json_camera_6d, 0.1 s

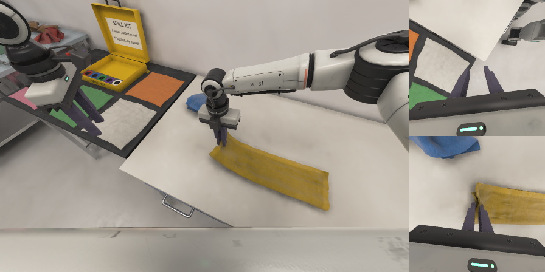R 70 24 584, 16 62 76, 90 23 -38, 10. L -321 -32 439, 0 58 82, 24 79 -56, 42. Base. Head 0 54. Camera 1351, 0 -58 -81
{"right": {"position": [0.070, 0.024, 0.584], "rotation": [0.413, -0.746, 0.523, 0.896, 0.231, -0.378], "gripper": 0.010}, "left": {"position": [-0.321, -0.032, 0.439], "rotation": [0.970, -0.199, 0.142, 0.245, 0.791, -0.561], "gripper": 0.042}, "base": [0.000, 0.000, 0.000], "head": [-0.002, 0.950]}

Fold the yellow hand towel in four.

{"right": {"position": [0.083, 0.012, 0.557], "rotation": [0.419, -0.740, 0.527, 0.901, 0.268, -0.340], "gripper": 0.005}, "left": {"position": [-0.321, -0.032, 0.439], "rotation": [0.970, -0.199, 0.143, 0.245, 0.791, -0.561], "gripper": 0.042}, "base": [0.000, 0.000, 0.000], "head": [0.001, 0.950]}
